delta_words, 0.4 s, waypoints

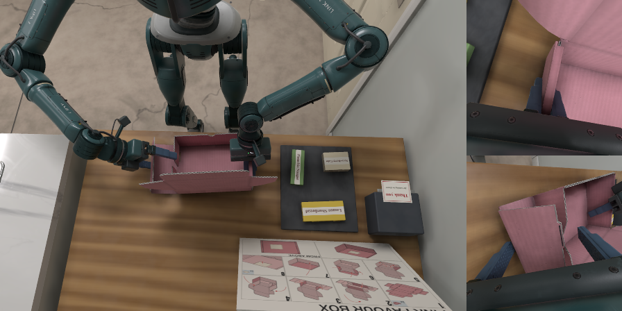R -235 863 278, 68 73 2, 73 -68 3, 108. L 28 896 249, 2 89 -45, -100 0 -4, 9. Base. Camera 920, -2 95 32, 100 3 0

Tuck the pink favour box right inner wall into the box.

R right 27 up 27 away 2 L down 1 near 1 tipaway 0 close 9 B500500500
